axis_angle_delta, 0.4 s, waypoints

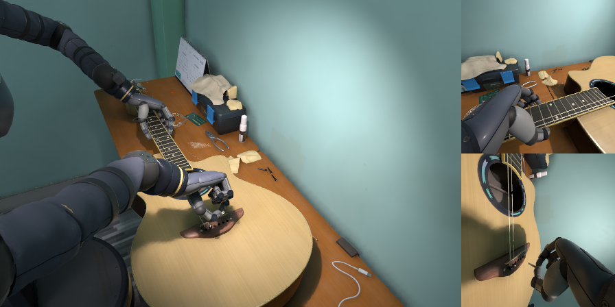R 481 -396 155, 37 -57 -73, 84 54 0, 0, tips 17 36 106, 19 53 108, 6 45 63, -10 42 56, -22 42 51. L 466 3 109, 1 -57 -82, -100 -1 0, 46, tips 15 -14 124, 21 -75 125, 4 -74 125, -13 -71 122, -27 -72 110. Camera 260 -773 698, 39 66 -64, 88 -47 6

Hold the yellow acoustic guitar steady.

right position: -0.2 -0.2 -1.0; rotation: -0.85 -0.25 0.47 2.0; gripper: 0.0; thumb: 0.1 0.4 -0.3; index: 0.1 -0.5 -0.2; middle: 0.0 0.0 0.0; ring: 0.0 -0.1 0.1; little: 0.0 0.0 0.0
left position: 0.0 0.0 0.0; rotation: 0.57 0.41 0.71 0.1; gripper: 3.1; thumb: 0.1 -1.6 -0.2; index: 0.0 0.8 -0.1; middle: 0.0 0.5 -0.1; ring: 0.0 0.3 -0.1; little: 0.0 0.0 0.0
